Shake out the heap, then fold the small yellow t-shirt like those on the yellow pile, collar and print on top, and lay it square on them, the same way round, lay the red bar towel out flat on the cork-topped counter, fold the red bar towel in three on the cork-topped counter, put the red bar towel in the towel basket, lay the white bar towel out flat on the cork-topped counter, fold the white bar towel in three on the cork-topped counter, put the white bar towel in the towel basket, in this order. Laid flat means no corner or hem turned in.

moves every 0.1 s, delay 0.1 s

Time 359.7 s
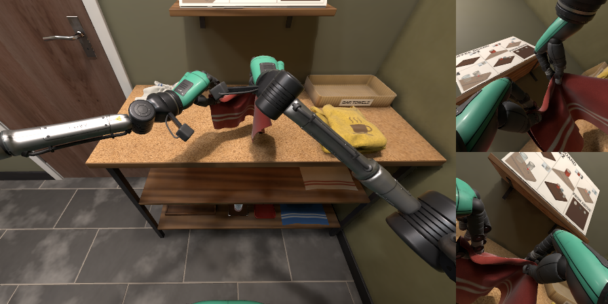C547 R518566374500579561500439579000t517538625i522552626m505553627r488547622l472549610e584577281 L495571372549566557455575451000t517463625i521449626m508451627r487453622l473451609e396540281 E500538

R505500509498500500500 L501489514490501507500
R503500506498499500500 L500492510492500505500
R502499503 L499495505
R501499501 L499497502499499502500
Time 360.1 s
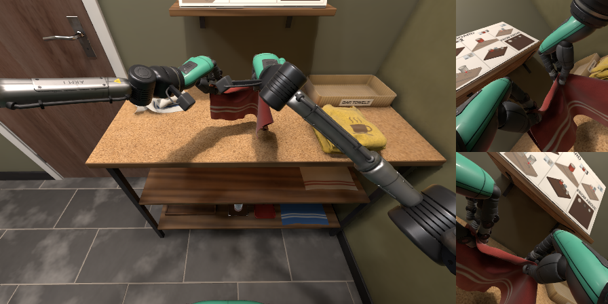C547 R519567377499581559500441581000t517538625i522552626m505553626r488547622l472549610e584576282 L495568376544576548449565443000t517463625i521449626m508451627r487453622l473451609e401526285 E500538

hold
L499500499
hold
hold
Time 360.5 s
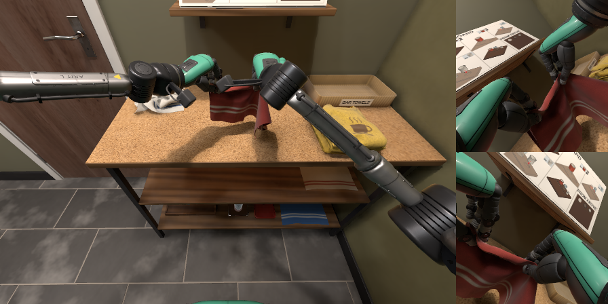C547 R519567377499581559500441581000t517538625i522552626m505553626r488547622l472549610e584576282 L495568376543577548449564443000t517463625i521449626m508451627r487453622l473451609e402524285 E500538

hold
hold
hold
hold
